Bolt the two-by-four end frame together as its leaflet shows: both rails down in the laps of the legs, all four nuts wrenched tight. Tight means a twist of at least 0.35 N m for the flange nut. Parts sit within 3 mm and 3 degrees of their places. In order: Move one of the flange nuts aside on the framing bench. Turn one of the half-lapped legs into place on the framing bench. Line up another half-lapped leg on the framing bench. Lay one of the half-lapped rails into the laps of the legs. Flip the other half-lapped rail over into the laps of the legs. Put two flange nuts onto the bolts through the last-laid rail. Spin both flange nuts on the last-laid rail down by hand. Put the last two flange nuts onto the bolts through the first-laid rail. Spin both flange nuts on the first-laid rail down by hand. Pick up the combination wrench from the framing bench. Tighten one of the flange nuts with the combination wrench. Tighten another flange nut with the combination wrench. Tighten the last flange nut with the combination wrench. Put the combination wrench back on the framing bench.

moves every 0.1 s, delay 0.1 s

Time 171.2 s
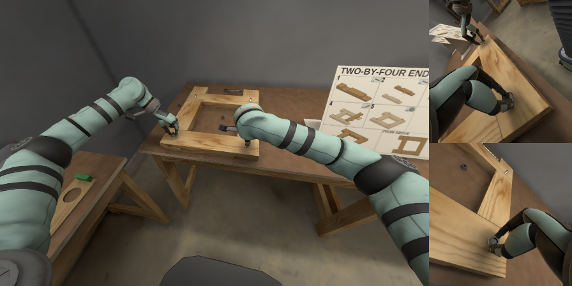C547 R530602340499600501549499587006t511526605i513550605m505538553e584568282 L454602356500600501401500516006t514474605i513450605m506462553e400563297

Rt500499500i500501500 Lt500501500i500499500
Rt500499500i500501500 Lt500501500
Rt501498500i500502500 Lt500502500i500498500
Rt501498500i500502500 Lt500502500i500498500
Rt501495500i500505500m500500501 Lt500505500i500494500m500500501
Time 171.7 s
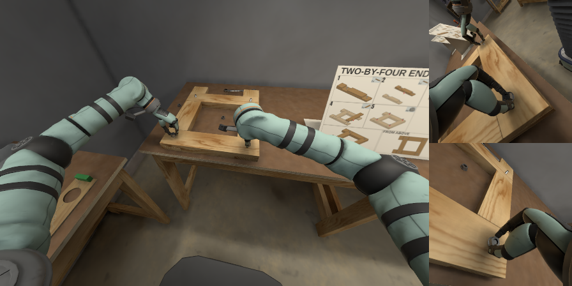C547 R530602340500600501548499588010t511523605i513552605m505538553e584568281 L454602356500600500401500516009t514476605i513447606m506462553e400563296

Rt501497500i500505500m500498503 Lt499503500m500502503
Rt501498500m500497505 Lm500501506
Rt501500500m500499506 Lm500501506
Rm500500505 Lt499500500m500500505
Rm500501504 Lm500500502
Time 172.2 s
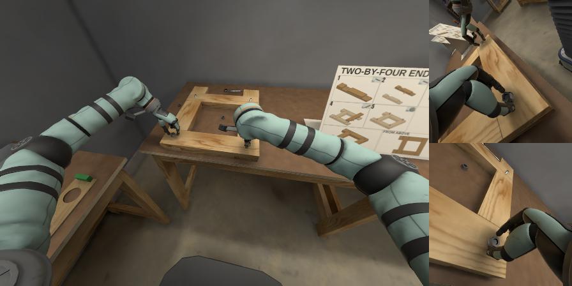C547 R530602340500600501548500588014t512520605i513558605m506536558e584568281 L454602355500600500401500516015t514480605i513441606m506463558e400563296

R501498498500498500500m500500502 L501499498500498500500m500500502
R501498498500482500500m500500502 L500498499500482500500
R501497498500463500500 L500496499500464500500m500500502
R501496498500454500500 L500495498500455500500
R501497499500451500500 L500496498500453500500
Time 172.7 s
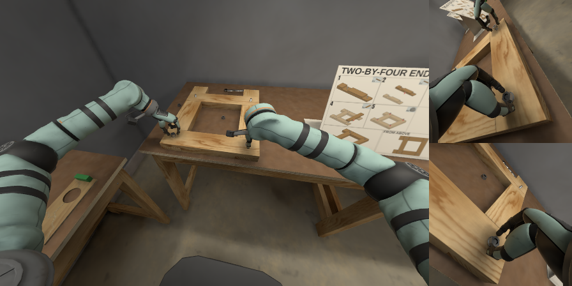C547 R530602339500600500513500599014t512520605i513558605m506536562e589570278 L454602355499600500402499479015t513480605i513441606m506463562e394562292

R501498500500451500500 L501497499501454499500
R501499500501452501500 L500498499501454499500
R501499500501452501500 L500499499500453499500
R501498499500451501500 L501498499500453499500
R500498499500451501500 L501498499500453500500
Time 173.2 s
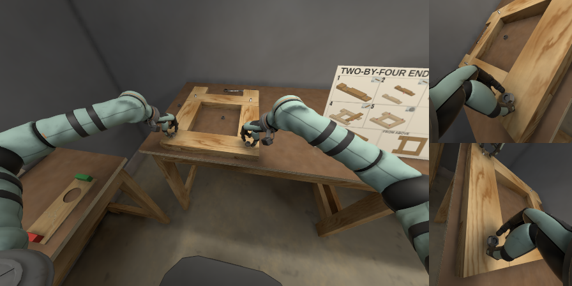C547 R530602340501600500435500576014t512520605i513558605m506536562e598573273 L453602356500600500448499415015t513480605i513441606m506463562e386554286

R500498499500452501500e477501513 L501498499500453500500
R500499499500452500500 L500499498500453500500
R500500499500454500500 L500500498500456501500
R500500498500471500500 L500499499500472502500
R500499498500489500500 L501498499500489502500
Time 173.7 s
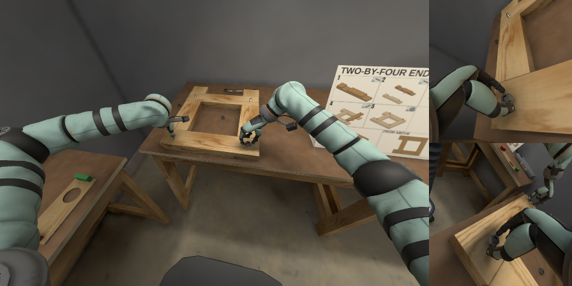C547 R530602340499600500401499489014t512520605i513558605m506536562e586571280 L453602355501600500537500407015t513480605i513441606m506463562e395554294

hold
hold
Rt501504500 L500498498t500497500i500504500
Rt501506500i500497501 Lt500494500i500507500
Rt500506500
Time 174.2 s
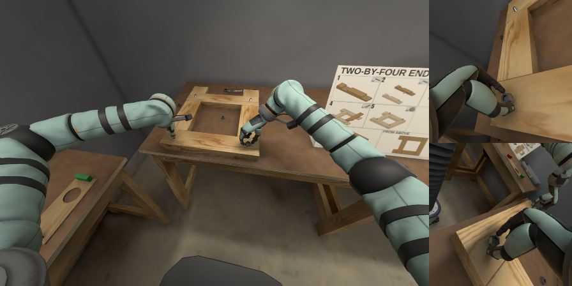C547 R530602339500600500401500485013t513522605i513558605m506536562e583570281 L453602355500600500542500409012t513478605i513443606m506463562e398554296

Rt500506500i500496500 Lt499494500i500507500
Rt500505500i500493500 Lt500500499i501507499
Rt500500499 Lt500496499i500504499
Rt500502499i500497499 Lt501492497i501507497m500500499
Rt501507498i501495498m500500499 Lt501488497i501508497m500500497
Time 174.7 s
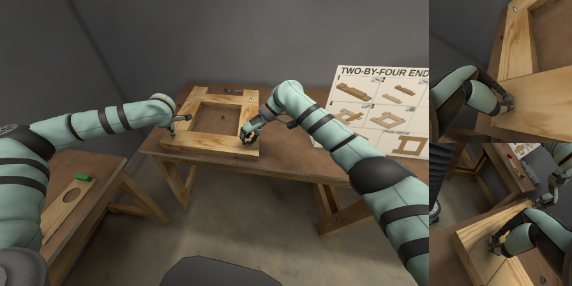C547 R530602339500600500401500485006t513525605i513552606m506536562e583570281 L453602355500600500542500409007t513476605i513449606m506463562e398554296

Rt501513497i501492497m500500498 Lt501488497i502509497
Rt501515496i501489496m500500497 Lt501487497i502510497m500500497
R500498499500502500500i502489496m500500497 L501499499501502500500t501487496i502511496m500500497
R500498499500514500500m500500497 L501499499500514500500t501487496
R500498499500528500500t501513496m500500497 L500499499500528500500
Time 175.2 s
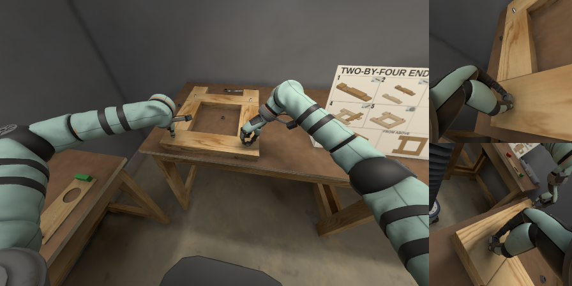C547 R530602340500600500401500489004t512527605i513551605m506536559e584570281 L453602355500600501537501407005t513474605i513450605m506463558e397554296

R501498499500535500500 L500498499500534500500m500500497
R501499499500536501500t502513496m500500497 L501498499500536500500
R500499499501536501500 L501498500501536499500
R500498499501536500500 L500498500501536499500m500500498
R501498499500536501500t503513496m500500498e508500495 L500498500500536499500
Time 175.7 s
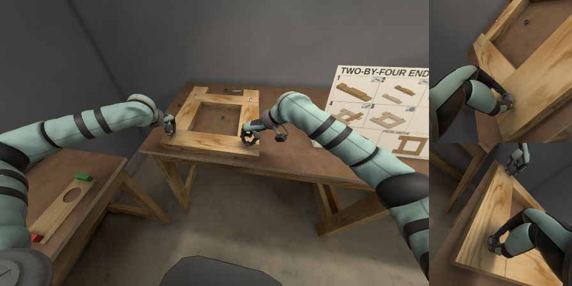C547 R530602340500600500412500547004t511527605i514551605m506536555e596573274 L453602356499600500480500402005t513474605i513450605m506463555e388555288

R501499499500536501500 L501499500500536500500
R500499499500537501500 L501498500501536500500
R500498499500537501500m500501499 L501498500500535499500
R500498499500536500500 L501499500500535500500
R500499499500536500500 L500499499500536500500
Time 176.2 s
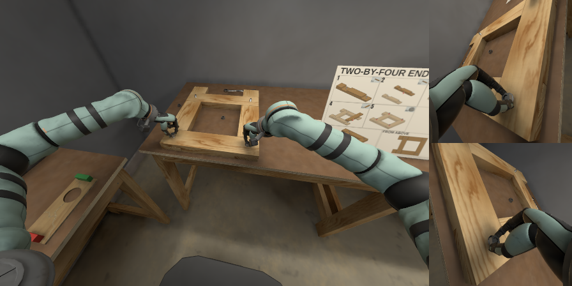C547 R530602340500600501470499595004t511527605i514551605m506537553e598572274 L453603356500600500418500442005t514475605i514450605m506463553e387556287

R500499499500536500500 L501499499500536500500
R500498499499537500500t504513496 L501499499500536500500
R500498499499537500500 L501499499500536500500
R500499499500535499500 L501499499500534500500
R500498499500522499500 L501499499500522501500
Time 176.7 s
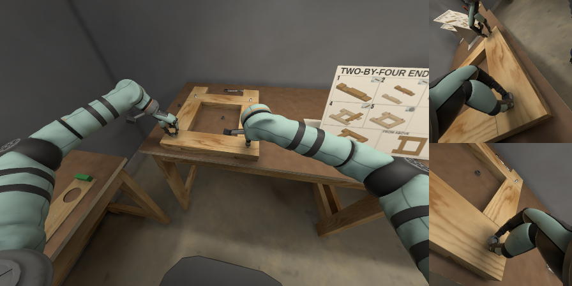C547 R530603340499600501538500592005t512527605i514551605m506537553e588568280 L454603356501600501400501507005t515474604i513449605m506463553e396562294

R500498500500508499500 L501499499500509501500
Lt498488497i502512496m500499499
Rt505514496
hold
hold
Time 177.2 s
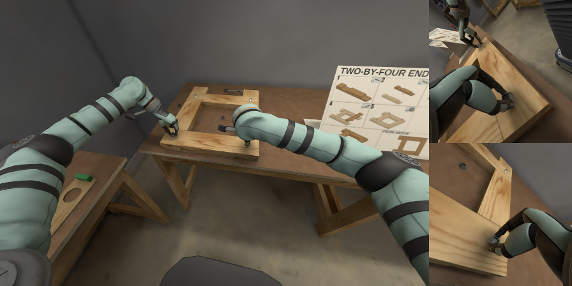C547 R530602340500600501550499586005t511527605i514551605m506537553e584566282 L454602356500600501402500521006t514474605i514449605m506462552e401562297

R500499499500500500500
Rt506514496i501491497
hold
hold
Rt503509497i500494498 Lt499492498i501508498
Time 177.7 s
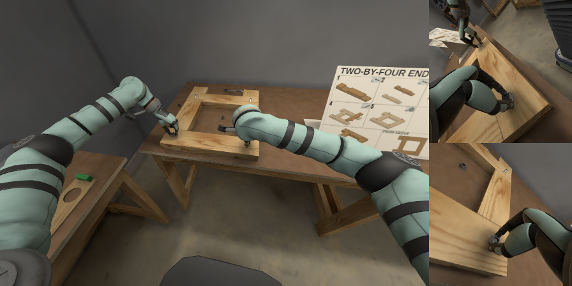C547 R530603340500600502550498586005t512527605i514552605m506537553e584566282 L454602356500600501402500521006t514474605i514449605m506462552e401562298

Rt500502500i500498500 Lt500498500i500502500
Rt499499500i500501500 Lt500501500i500499500
Rt500499500i501501500 Lt500501500i500499500
R501499499t501498500i501502500 Lt500502500i500498500
Rt500498500i500503500 Lt500502500i500498500
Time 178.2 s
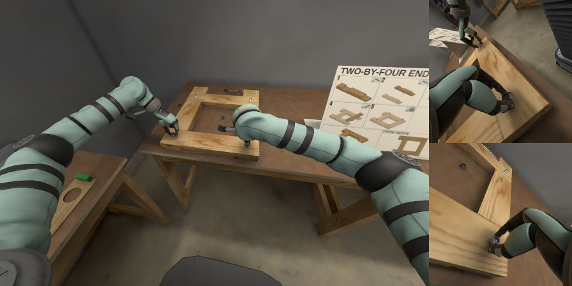C547 R530603340500600502550499586008t511525605i514553605m506537553e584566282 L454603356500600501402500521008t514476605i514448606m506462552e401562297

Rt501494500i500505500m500499502 Lt500505499i500494499m500501502
Rt501495499i499503500m500500505 Lt499504499i499494499m500501505
Rt501497499i499502500m500499506
Rm500500505 Lt499501500i499498500m499500505
R501497499500494500500m499500505 L501497498500494500500t499500500m499500505
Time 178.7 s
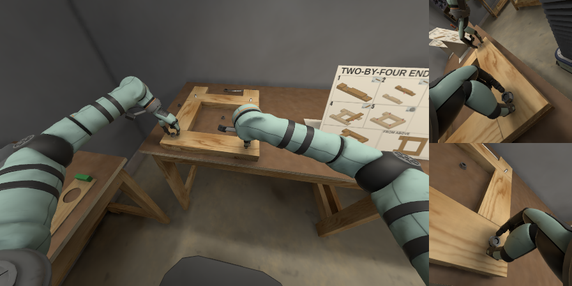C547 R530603339500600501550499586015t512520604i513557605m506536558e584566282 L454603355500600501402500521016t514480604i513441605m506463557e401562297

R501497499499475500500t500501500i500501500m500500502 L500496499500475500500i500501500m500500505
R500497498499458500500m500500502 L500496499500459500500m500500502
R501497498500452500500 L500496498500453500500m500500502
R501497499501451501500 L500497499500452499500
R501498500500451501500 L501498499500453499500
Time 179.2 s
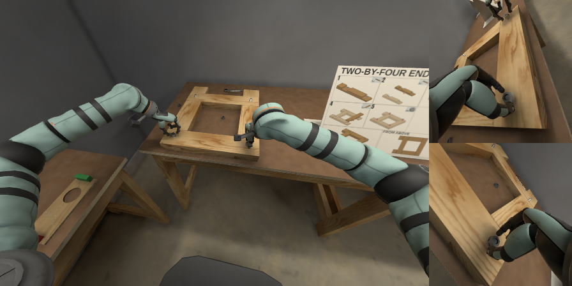C547 R530602339501600500490500599014t513520604i513559605m506536562e593570277 L453602356499600500409499460015t513480604i513441605m505464562e391560290

R501499500500451500500 L501498499500453499500
R501499500500451501500 L500499499501453499500
R501499500500451501500 L501499498501453500500
R500498499500452501500 L501498498500452500500
R500498499500452501500 L500498499500451500500
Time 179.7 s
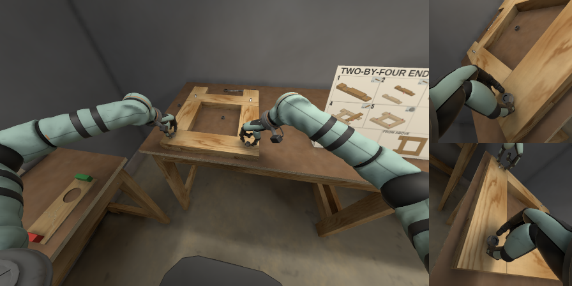C547 R530602340501600500414501551014t513521604i513559605m506536562e597572274 L453602356500600499476500403015t513480604i513441605m505464562e387553287

R500500499500451501500 L500499499500452500500
R500500499501458500500 L500500499500459501500
R499500498501476500500 L500499499500477502500
L501498498500493502500
hold
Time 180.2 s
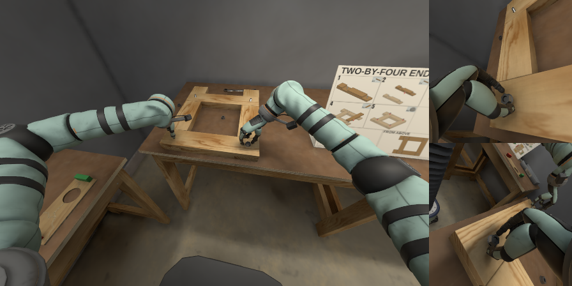C547 R529603339499600501401499485014t513521604i513559605m506536562e584569281 L453603355500600500541500409015t513480604i513441605m505464562e397553295

L501498498500500500500
hold
L500499499
R501498499
hold
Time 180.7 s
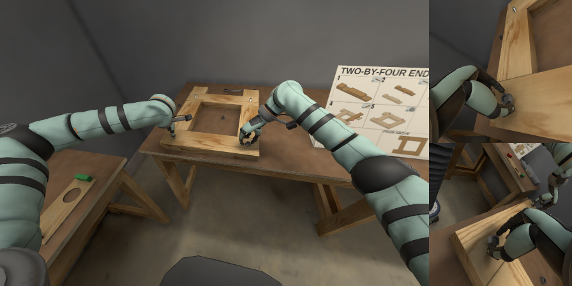C547 R529603340500600501401500485014t513521604i513559605m506536562e584569281 L453603355500600500541500409015t513480604i513441605m505464562e397554296

L500498498
hold
R501498499
L500499499
hold
Ri500499500 Li500499500
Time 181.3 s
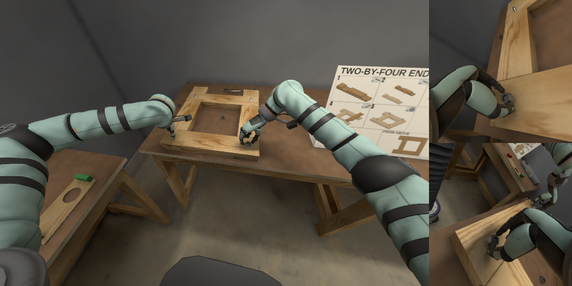C547 R530602340500600501401500485014t513521604i513559605m506536562e584569281 L453603355500600500541500409015t513480604i513441605m505464562e397554296

Rt500504500i500495500 Lt500496500i500503500
hold
Rt500504500i500495500 Lt500496500
Rt500503500i500495500 Lt500496500i500504500
Rt500503500i500495500 Lt500501500
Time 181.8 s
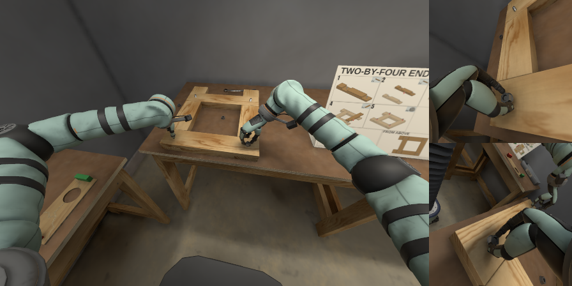C547 R530602340500600501401500485008t513524604i513554605m506536562e584569281 L453603355500600500541500409011t513477604i513444605m505464562e397554296

Rt500503500 Li500504500
Ri500496498 Li500504500
Rt501507498i502492497m500500498 Li500504500
Rt501511497i502489496m500500497 Li500504500
Lt500496499i500503499
Rt501511497i502488497m500500497 Lt501492499i501505498m500500498
Lm500500497
R501499498500509500500m500500497 L501498498500509500500t500493499i501506498
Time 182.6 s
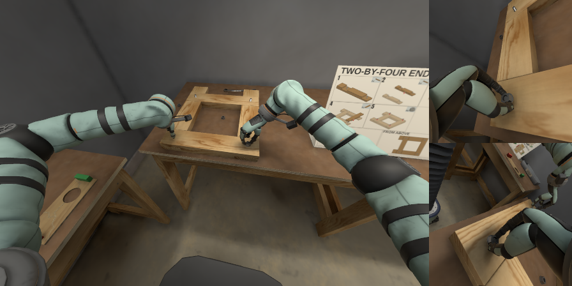C547 R530602340500600501401500485005t513526604i513551605m506536559e584569281 L453603355500600500541500409008t513477604i513450605m505463562e397554296

R501499499500523500500 L501498499500522500500m500500497
R501499499500530500500 L501498499501529500500t500493498i501508498
R501499498500531501500i501489496m500500498 L501498499501531500500t500491498i501509498m500500497
R501499499500531501500 L501498499500532500500t500490498i502510497
R501499499500531500500e513504491 L501498499500532500500t500489497i502512496m500500497
